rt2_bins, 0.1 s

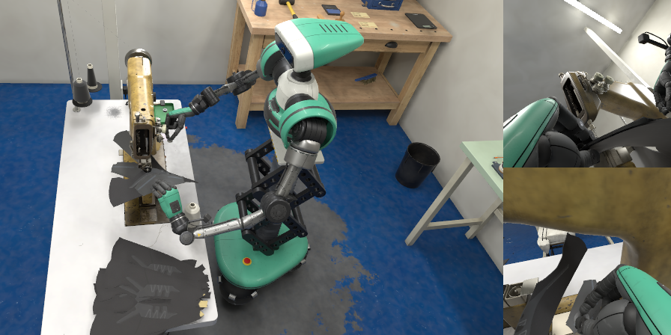R 483 -17 219, 27 59 -76, 91 -42 -1, 0, tips 15 38 124, 16 56 125, 7 44 66, -10 42 59, -21 41 53. L 519 212 190, 48 -86 -16, -7 15 -99, 0, tips 15 -37 126, 22 -52 126, 3 -50 126, -12 -47 122, -27 -49 110. Base. Camera 539 1251 1367, -22 -67 -71, -98 15 16

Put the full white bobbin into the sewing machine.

0 133 135 130 128 128 128 255 128 128 128 128 128 128 128 128 128 128 128 128 128 128 128 128 128 128 128 128 128 255 128 128 128 128 128 128 128 128 128 128 128 128 128 128 128 128 128 128
